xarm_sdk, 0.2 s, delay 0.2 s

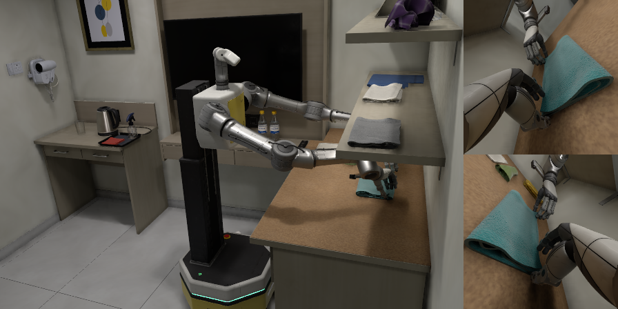R 851 -82 31, 32 19 -93, 22 94 27, 49, tips 13 18 134, 25 84 136, 7 84 135, -11 84 132. L 851 160 31, 32 -18 -93, -22 94 -26, 47, tips 13 -19 134, 25 -82 136, 6 -82 135, -12 -82 131. Base. Camera 872 -1828 887, -37 86 -36, 93 37 -7
right.set_servo_cartesian([851.2, -82.1, 31.3, 163.9, 15.2, 162.3])
right.set_gripper_position(404)
right.move_thumb(13.2, 18.1, 134.2)
right.move_index(24.8, 83.6, 135.8)
right.move_middle(6.7, 83.7, 135.1)
right.move_ring(-11.4, 83.9, 131.6)
left.set_servo_cartesian([851.4, 159.5, 31.3, -164.3, 15.4, -162.8])
left.set_gripper_position(381)
left.move_thumb(13.4, -19.3, 134.2)
left.move_index(25.1, -81.8, 135.7)
left.move_middle(6.3, -82.3, 135.3)
left.move_ring(-11.6, -82.4, 131.2)
base.move(0.0, 0.0, 0.0)

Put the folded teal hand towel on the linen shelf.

right.set_servo_cartesian([851.5, -82.4, 24.3, 163.9, 15.2, 162.3])
right.move_thumb(13.7, 17.8, 134.2)
right.move_index(24.7, 83.7, 135.8)
right.move_middle(6.6, 83.8, 135.1)
right.move_ring(-11.4, 84.1, 131.6)
left.set_servo_cartesian([852.1, 159.5, 23.9, -164.3, 15.4, -162.7])
left.set_gripper_position(383)
left.move_thumb(13.7, -19.0, 134.2)
left.move_index(25.1, -81.9, 135.6)
left.move_middle(6.3, -82.6, 135.2)
left.move_ring(-11.5, -82.5, 131.2)
base.move(0.0, -0.2, 0.0)
